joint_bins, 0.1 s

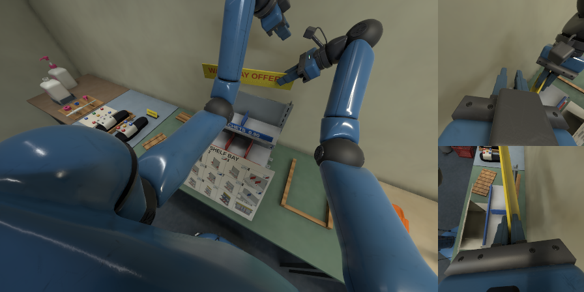R joints -13 75 58 46 -109 114, 687 84 524, 4 71 -70, 96 16 22, 9. L joints 1 75 89 28 -109 -46, 722 129 663, 72 -42 -55, -69 -51 -51, 20. Torso joints 687. Base. Camera 94 35 806, 55 30 -78, 48 -88 0

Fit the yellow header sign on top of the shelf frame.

128 127 131 128 127 129 0 128 128 129 128 127 129 54 128 128 128 128
